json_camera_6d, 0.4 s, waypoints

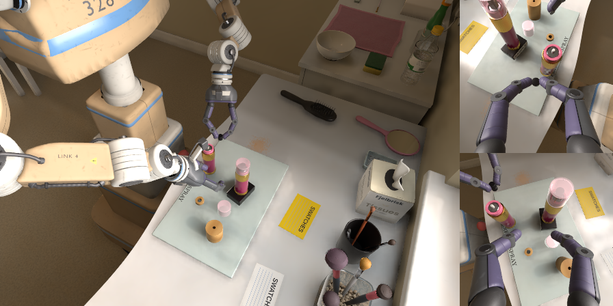R -48 59 840, 45 16 88, 66 60 -45, 50, tips 0 -34 146, 0 33 147. L -29 -57 957, -4 97 24, -100 -4 1, 10, tips 0 13 146, 0 -14 146. Base. Camera 839, 1 -61 -79
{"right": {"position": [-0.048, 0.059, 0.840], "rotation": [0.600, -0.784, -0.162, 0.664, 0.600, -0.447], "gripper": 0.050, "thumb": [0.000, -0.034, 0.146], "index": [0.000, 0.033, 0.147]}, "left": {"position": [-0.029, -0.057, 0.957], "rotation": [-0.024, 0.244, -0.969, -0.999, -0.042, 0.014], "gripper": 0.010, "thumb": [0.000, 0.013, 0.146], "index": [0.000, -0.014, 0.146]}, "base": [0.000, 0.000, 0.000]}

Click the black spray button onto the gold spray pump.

{"right": {"position": [-0.048, 0.059, 0.840], "rotation": [0.599, -0.784, -0.163, 0.663, 0.600, -0.447], "gripper": 0.050, "thumb": [0.000, -0.033, 0.146], "index": [0.000, 0.033, 0.146]}, "left": {"position": [-0.042, -0.059, 0.919], "rotation": [-0.266, 0.203, -0.942, -0.936, -0.290, 0.201], "gripper": 0.000, "thumb": [0.000, 0.007, 0.143], "index": [0.000, -0.004, 0.142]}, "base": [0.000, 0.000, 0.000]}
